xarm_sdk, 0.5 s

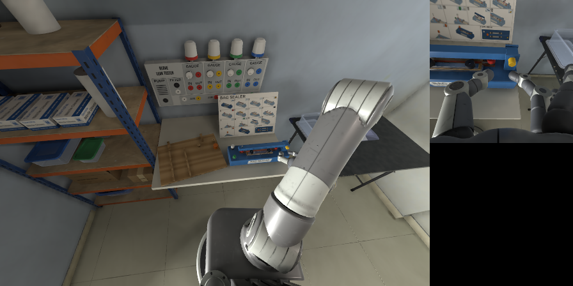R 507 -259 958, 85 9 -51, 11 -99 0, 32, tips 0 -29 176, 30 124 157, 0 26 178, -30 122 159. Base. Camera 15 158 1683, 61 1 -79, 2 -100 0
arm.set_servo_cartesian([507.0, -259.0, 958.2, 179.5, -59.2, 6.7])
arm.set_gripper_position(177)
arm.move_thumb(0.0, -28.6, 175.9)
arm.move_index(30.3, 124.2, 156.9)
arm.move_middle(0.0, 26.4, 177.7)
arm.move_ring(-30.3, 122.2, 159.3)
base.move(0.0, 0.0, 0.0)

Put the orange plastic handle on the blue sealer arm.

arm.set_servo_cartesian([502.2, -259.2, 961.8, 179.7, -59.1, 6.7])
arm.set_gripper_position(214)
arm.move_thumb(0.0, -33.6, 175.9)
arm.move_index(30.3, 124.3, 156.8)
arm.move_middle(0.0, 31.4, 177.7)
arm.move_ring(-30.3, 125.8, 155.7)
